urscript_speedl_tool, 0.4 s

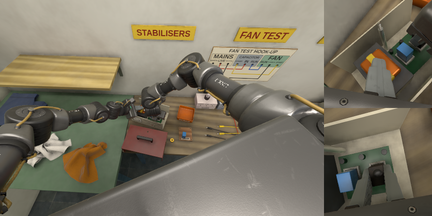R -22 743 427, 11 94 33, 95 0 -32, 19. L -134 689 459, 58 64 50, 32 38 -87, 0. Base. Head -22 57. Camera 791, 0 83 55, 100 0 0

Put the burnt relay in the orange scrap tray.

speedl(in_tool([0.008, -0.001, -0.045, -0.01, -0.02, 0.00]), a=5) # right
rq_move(254) # right
speedl(in_tool([-0.002, 0.003, 0.012, 0.00, 0.00, 0.00]), a=5) # left
rq_move(255) # left
set_base([0.000, 0.000, 0.002])
set_head([0.00, 0.00])
